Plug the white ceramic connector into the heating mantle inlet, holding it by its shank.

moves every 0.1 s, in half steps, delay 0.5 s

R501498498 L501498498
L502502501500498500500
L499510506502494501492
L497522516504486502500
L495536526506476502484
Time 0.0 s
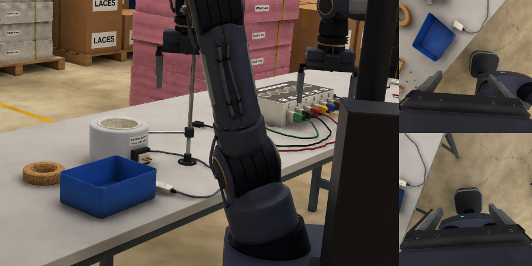C517 R581592635500600500600500495110e630525575 L498585616500600500600500494110e508528539

L494548534507470505500
L492556540508466506493
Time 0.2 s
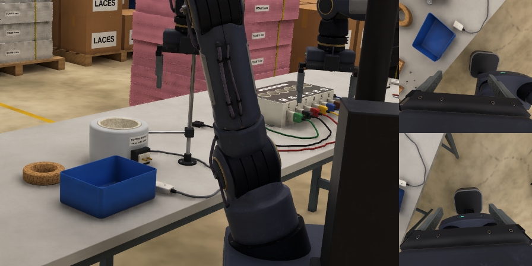C517 R581592635500600500600500495110e630525575 L498585617500600500600500495110e508528539

L490556544509464504500
L492558544509462504493
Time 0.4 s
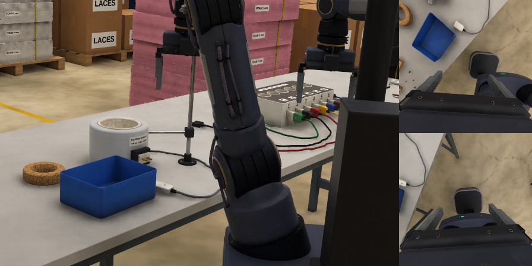C517 R581592635500600500600500495110e630525575 L497587618500600501600500499102e508527540

L492558544509464504500
L490558544508464506492
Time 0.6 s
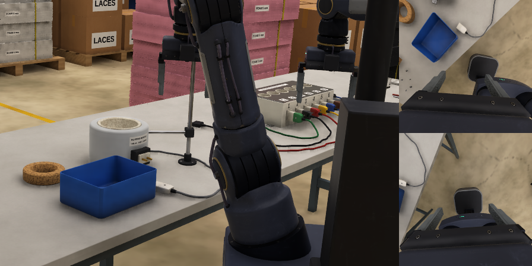C517 R581592635500600500600500495110e630525575 L496592622498600503599502510094e508527543

L490558544508462506500
L491556542511464505493
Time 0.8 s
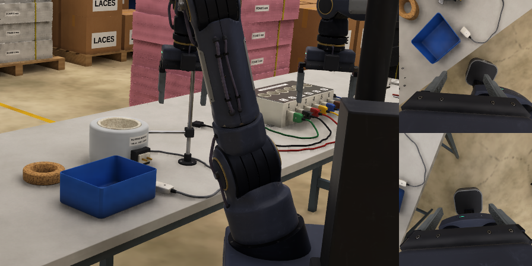C517 R581592635500600500600500495110e630525575 L495598626496600505597503522087e506527546

L491556542511464505500
L491558542509464504492
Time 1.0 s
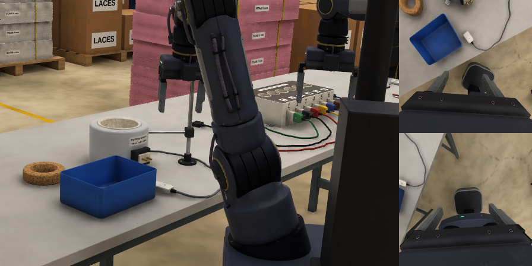C517 R581592635500600500600500495110e630525575 L494604631494600507594503535080e505527551

L490564544508462506500
L490568544508462506494
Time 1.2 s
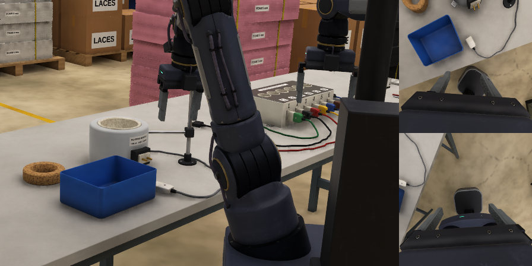C517 R581592635500600500600500495110e630525575 L493609635491599508590504544072e504527554

L490576544509464504500
L491580542509468504497
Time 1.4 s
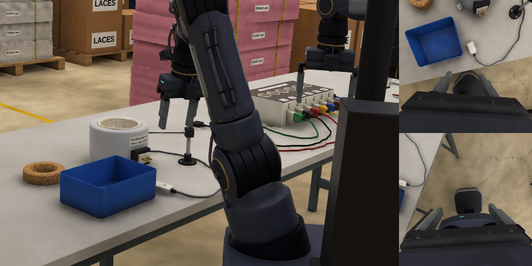C517 R581592635500600500600500495110e630525575 L492616640488599511581503558065e501528562

L492586534509472504500
L495582526505480504500
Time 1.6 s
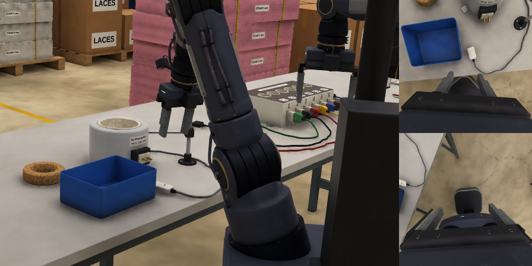C517 R581592635500600500600500495110e630525575 L491623645485598511573503569057e499529569

L497570516504488502500
L499546508
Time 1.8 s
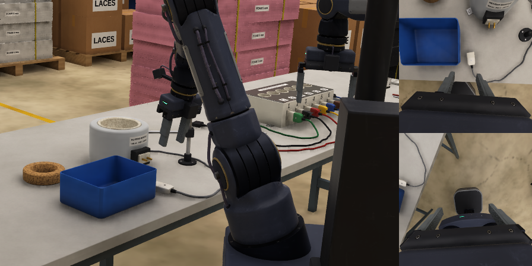C517 R581592635500600500600500495110e630525575 L490630650482598512563502577051e497531576

L500524500502498501500
hold
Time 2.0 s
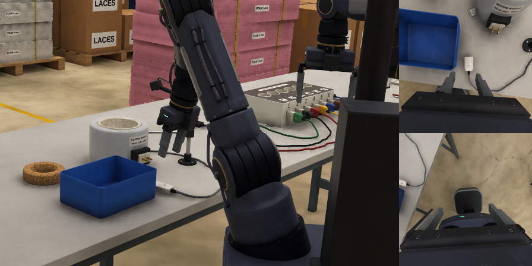C517 R581592635500600500600500495110e630525575 L489639654479597513555501584048e495534585

hold
hold
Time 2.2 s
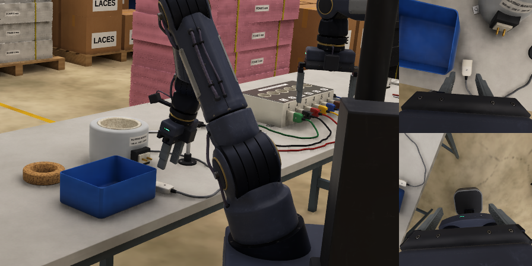C517 R581592635500600500600500495110e630525575 L488647656478597512550500586048e495537591

hold
hold
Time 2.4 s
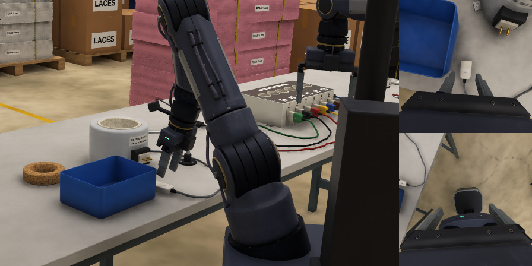C517 R581592635500600500600500495110e630525575 L488651656478597513550500587048e495538594

L502498496
hold
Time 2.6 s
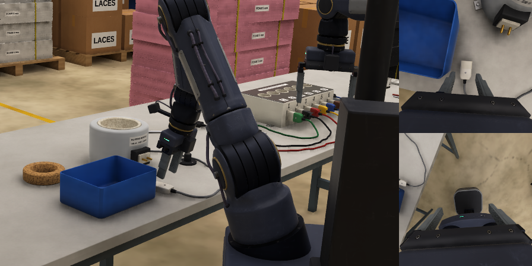C517 R581592635500600500600500495110e630525575 L488651656478597513550500587048e495539594

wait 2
L501508498
L500522500
L500538500
L500544500e491522531
L500540500
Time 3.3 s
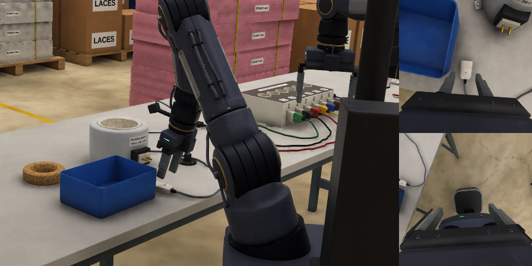C517 R581592635500600500600500495110e630525575 L488651656478597513550500587048e495538594

L501530498
L501514498
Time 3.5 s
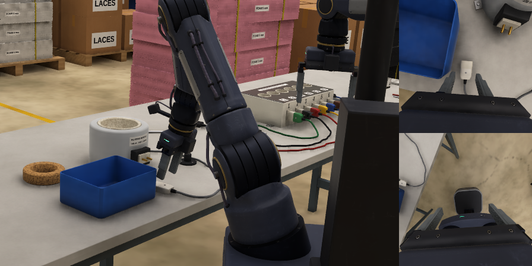C517 R581592635500600500600500495110e630525575 L488652656478597513550500587048e495539594

hold
hold
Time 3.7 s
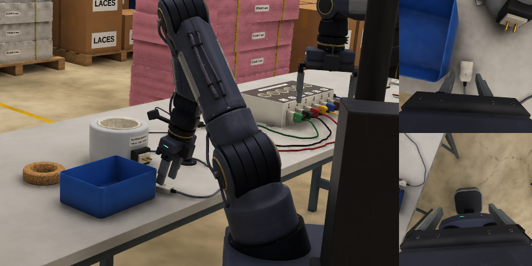C517 R581592635500600500600500495110e630525575 L488656656478597513550500587048e494540597

L503498499500500500460
L503498499500502500460
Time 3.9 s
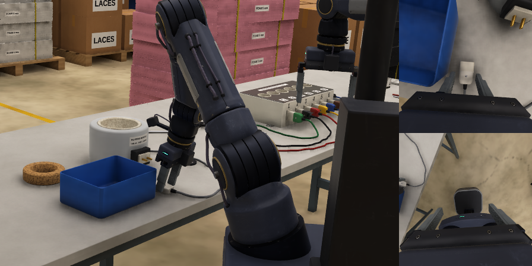C517 R581592635500600500600500495110e630525575 L488661657478597513550500587048e493543601

L503498499500502500460
hold
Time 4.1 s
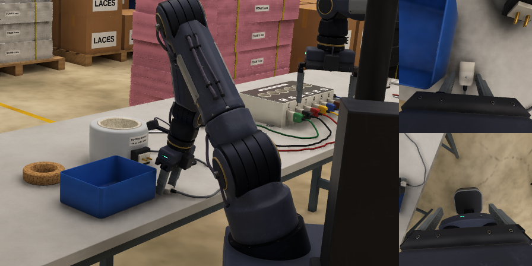C517 R581592635500600500600500495110e630525575 L488662656478597513550500587048e493543601

L501498498500500500460
L501498498502500501490
L501498498502500501490
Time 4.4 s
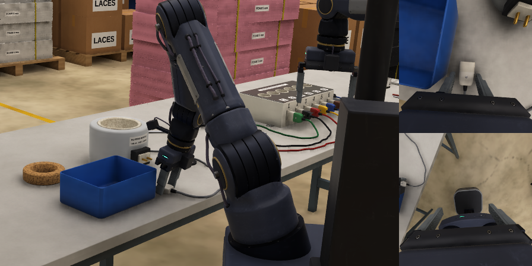C517 R581592635500600500600500495110e630525575 L488662657478597513550500587048e493543601

L501498498500500500490
hold
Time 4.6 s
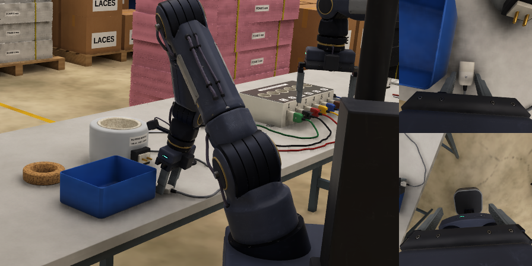C517 R581592635500600500600500495110e630525575 L488662657478597513550500586034e493543601

hold
hold
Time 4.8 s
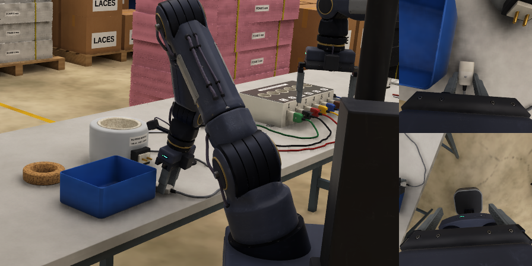C517 R581592635500600500600500495110e630525575 L488662657478597513550500586034e493543601

hold
hold
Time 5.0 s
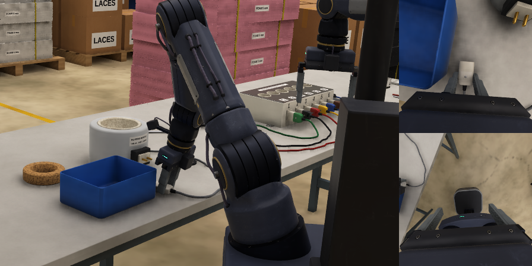C517 R581592635500600500600500495110e630525575 L488662657478597513550500586034e493543601

L501488498
L502476501
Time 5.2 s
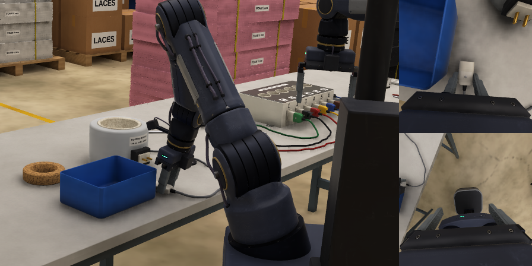C517 R581592635500600500600500495110e630525575 L488662657478597513550500586034e493543601

L500460515500502500500
L498456534500506500500
L496466559500512500500
L495484574500516500500
L495496578502518501500
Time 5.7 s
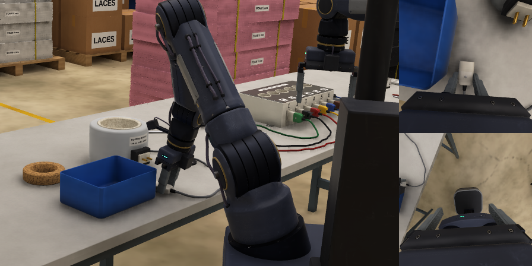C517 R581592635500600500600500495110e630525575 L488661657478597513551500586034e493543600

L495498574502516501500
L497496553502512501500
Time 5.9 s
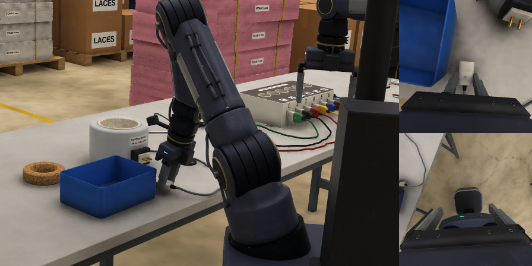C517 R581592635500600500600500495110e630525575 L487657659478597513551500586034e493542598

L498496534502508501500
L500496515
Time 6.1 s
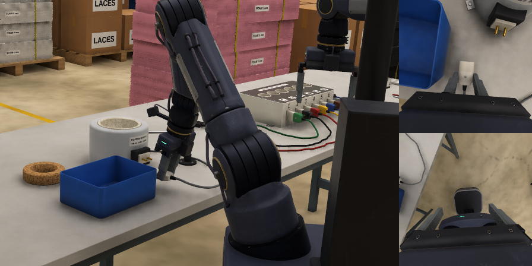C517 R581592635500600500600500495110e630525575 L487654665479597514555500583034e492544601

hold
L501498498
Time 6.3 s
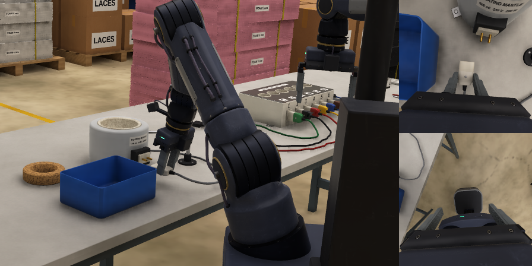C517 R581592636500600500600500495110e630525575 L486654673480597515560500580034e492548605

hold
L501498498
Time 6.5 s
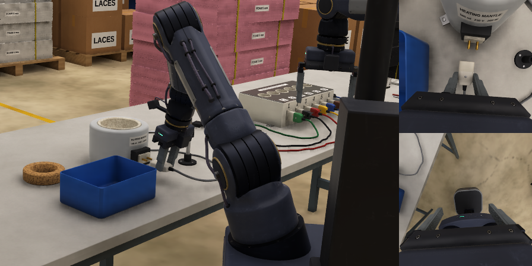C517 R581592636500600500600500495110e630525575 L486654679480597516563500577034e492549607

L496498505
L489498511
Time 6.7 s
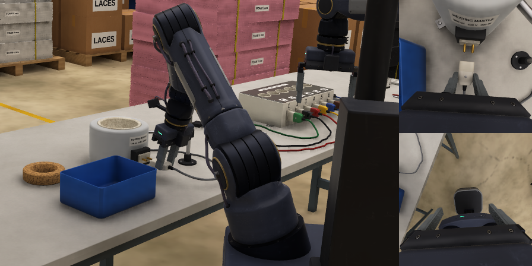C517 R581592635500600500600500495110e630525575 L485654680480597517564500577034e492550608

L486498513
L486498513
L486498512
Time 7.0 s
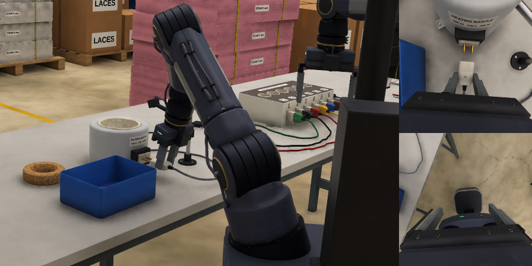C517 R581592635500600500600500495110e630525575 L485654680480597517564500577034e492550608

L485496511
L487496510
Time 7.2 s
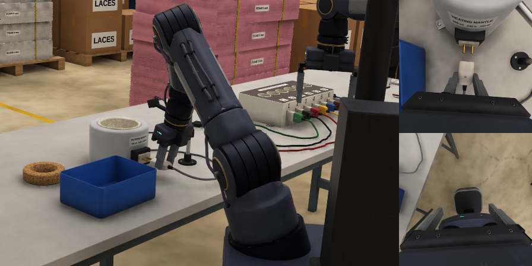C517 R581592635500600500600500495110e630525575 L485654681480597517564500577034e491551608

L486498512
L483498514e489516506
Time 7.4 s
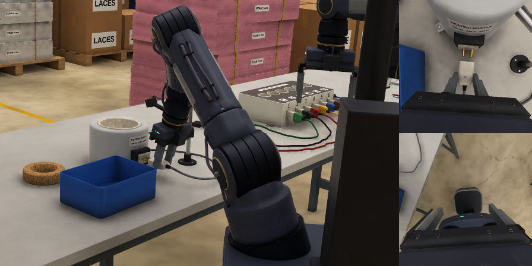C517 R581592635500600500600500495110e630525575 L483654682480597517564500577034e491551609

L480498517
R501500498 L480498516
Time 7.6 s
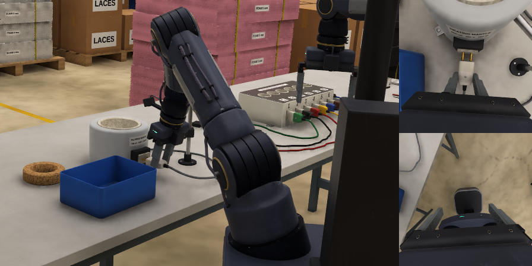C517 R581592635500600500600500495110e630525575 L482654684480597517564500577034e490552609

L478498517
L478498517
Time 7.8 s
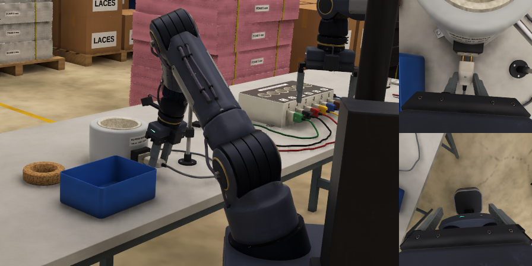C517 R581592635500600500600500495110e630525575 L481654684481597516564500577034e490553610

hold
hold
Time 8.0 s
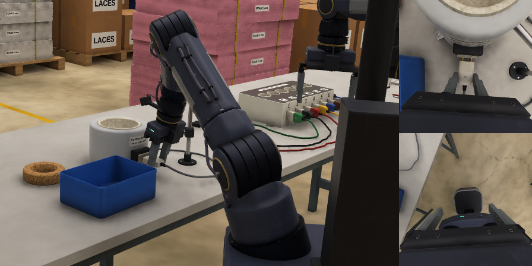C517 R581592635500600500600500495110e630525575 L480654685481597516564500577034e489554610

hold
L490498509
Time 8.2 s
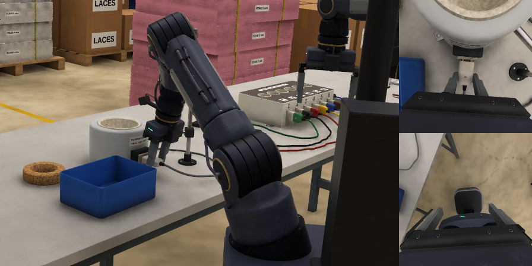C517 R581592635500600500600500495110e630525575 L479654686482597515564500577034e488555611

L495498502
L501498498
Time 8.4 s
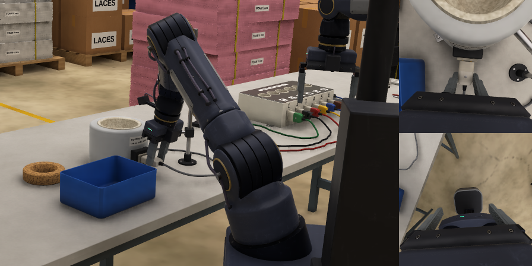C517 R581592635500600500600500495110e630525575 L478654686482597515564500577034e488556611

L504498495
L505498493
hold
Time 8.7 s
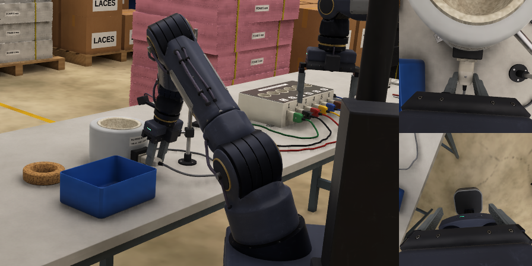C517 R581592635500600500600500495110e630525575 L478654686481597515564500577034e488556611

hold
L505498493500500500531
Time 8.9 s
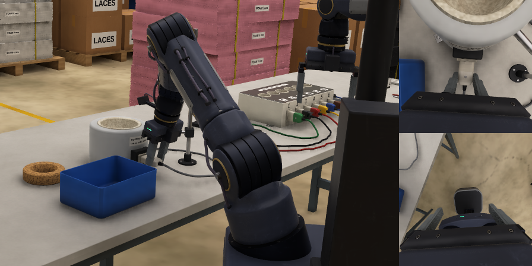C517 R581592636500600500600500495110e630525575 L478654686481597516564500577034e488555611

hold
hold
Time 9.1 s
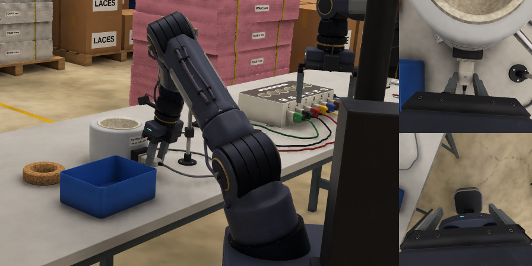C517 R580592636500600500600500495110e630525575 L478654686480597517564500577034e489554610

hold
hold
L503496499
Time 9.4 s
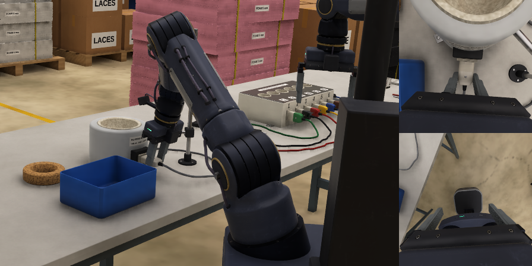C517 R581592635500600500600500495110e630525575 L478654686480597517564500577034e489554610

L503496499500500500503
L503488497
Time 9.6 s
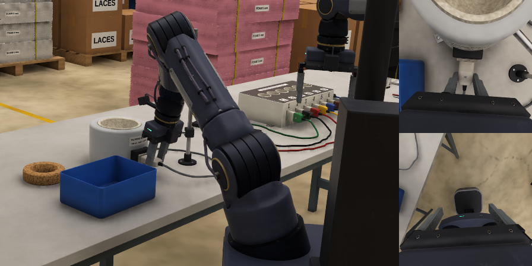C517 R581592635500600500600500495110e631525575 L478654686480597517564500577038e489554610

L507474494500500500509
L514450488
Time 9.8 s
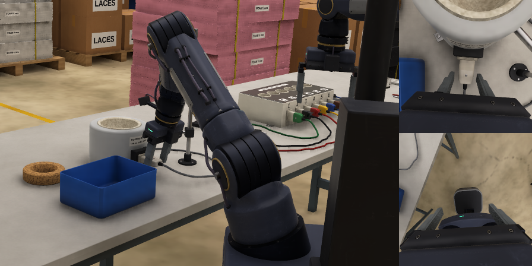C517 R581592635500600500600500495110e631525575 L479654686480597517564500577065e489554610

L520430483500500500515
L530414476
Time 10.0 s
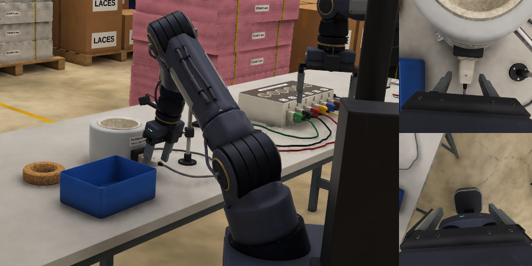C517 R581592635500600500600500495110e630525575 L479654686480597517564500577068e489554610

L537410470500500500514
L540414467
